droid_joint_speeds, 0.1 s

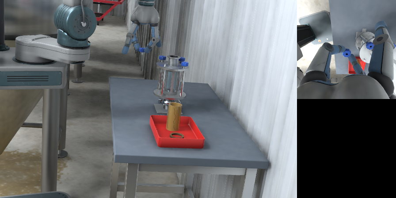R joints 48 -61 -5 124 0 61 72, 446 -55 233, 1 0 -100, 53 -85 0, 20, tips 0 -18 157, 106 0 152, 0 21 157, -101 0 154. Torso joints 585. Camera -151 -1603 577, 36 88 -31, 93 -35 10

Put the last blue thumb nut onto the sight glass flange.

[0.15, 0.26, 0.20, -0.49, 0.02, 0.23, -0.84, 0.97, 0.000, 0.000, 0.000, 0.000, 0.000, 0.000, 0.000, 0.000, 0.000, 0.000, 0.000, 0.000, 0.000]
